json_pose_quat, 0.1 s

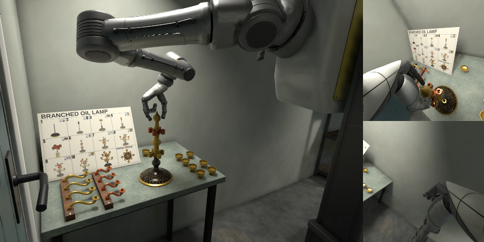R 585 -205 547, 0 -6 -100, 96 28 -2, 104, tips 9 -10 133, 25 112 135, 7 113 135, -11 113 131. L 499 384 289, 0 -20 -98, -29 -94 19, 23, tips 14 -23 134, 16 -78 136, 7 -47 79, -11 -43 71. Base. Camera -397 569 543, 91 -30 -28, -30 -95 5
{"right": {"position": [0.585, -0.205, 0.547], "rotation": [0.020, 0.601, 0.799, -0.025], "gripper": 0.104, "thumb": [0.009, -0.010, 0.133], "index": [0.025, 0.112, 0.135], "middle": [0.007, 0.113, 0.135], "ring": [-0.011, 0.113, 0.131]}, "left": {"position": [0.499, 0.384, 0.289], "rotation": [0.101, 0.984, -0.144, 0.014], "gripper": 0.023, "thumb": [0.014, -0.023, 0.134], "index": [0.016, -0.078, 0.136], "middle": [0.007, -0.047, 0.079], "ring": [-0.011, -0.043, 0.071]}, "base": [0.000, 0.000, 0.000]}

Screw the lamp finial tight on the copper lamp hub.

{"left": {"position": [0.498, 0.384, 0.289], "rotation": [0.101, 0.984, -0.145, 0.013], "thumb": [0.014, -0.024, 0.134], "index": [0.016, -0.075, 0.136], "ring": [-0.011, -0.043, 0.070]}}
